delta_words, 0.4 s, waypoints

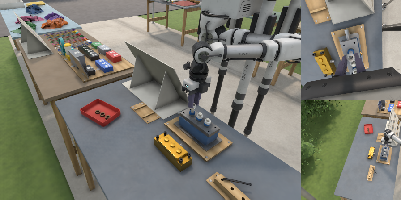R 182 493 669, 0 100 0, 82 0 58, 24. Base. Camera 639, 0 58 82, 100 0 0

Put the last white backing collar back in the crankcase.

R left 1 down 21 close 7 B500500500
